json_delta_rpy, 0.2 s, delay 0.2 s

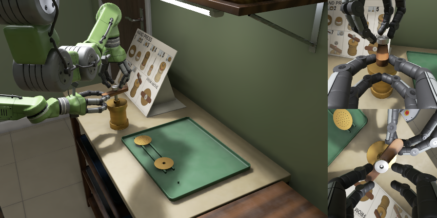R 505 50 178, 0 0 -100, -47 88 0, 31, tips 18 -23 147, 18 24 147, -18 23 146, -18 -23 147. L 438 50 131, 96 -19 -20, -20 -98 0, 16, tips 18 15 146, 18 -16 146, -18 -6 142, -18 5 142. Base. Camera -255 -856 683, 66 58 -47, 65 -76 -3

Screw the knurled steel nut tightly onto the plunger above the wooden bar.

{"right": {"position": {"x": -6.7, "y": 2.5, "z": -0.3}, "rotation": {"roll": 0.0, "pitch": 0.1, "yaw": 23.1}}, "left": {"grip": 0.01}}
